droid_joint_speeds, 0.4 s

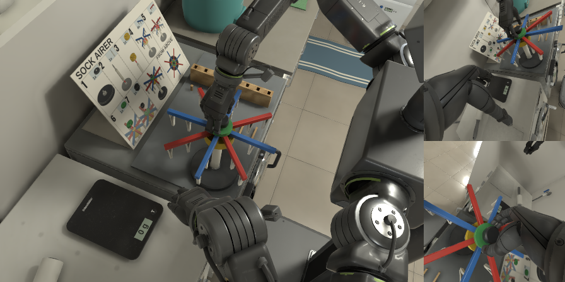R joints 112 25 -103 109 109 -57 -3, 413 23 265, -2 -24 -97, 12 96 -24, 47, tips 13 10 105, 20 69 105, 5 69 105, -8 34 55, -18 33 50. L joints 99 96 -67 134 108 -81 7, 337 305 344, -6 5 -100, -82 57 8, 81, tips 13 10 103, 18 -89 104, 3 -90 105, -11 -90 102, -24 -88 86. Torso joints 785. Base. Camera 264 512 939, 18 -52 -83, -91 -42 7

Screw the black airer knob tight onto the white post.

[-0.14, -0.29, 0.10, -0.48, 0.57, -0.71, -2.23, 0.42, 0.000, 0.000, 0.000, 0.000, 0.000, 0.000, 0.000, 0.000, 0.000, 0.000, 0.000, 0.000, 0.000, 0.000, 0.000, 0.00, 0.00, 0.00, 0.00, 0.00, 0.00, 0.00, 0.00, 0.000, 0.000, 0.000, 0.000, 0.000, 0.000, 0.000, 0.000, 0.000, 0.000, 0.000, 0.000, 0.000, 0.000, 0.000, 0.000, 0.000, 0.000, 0.000]
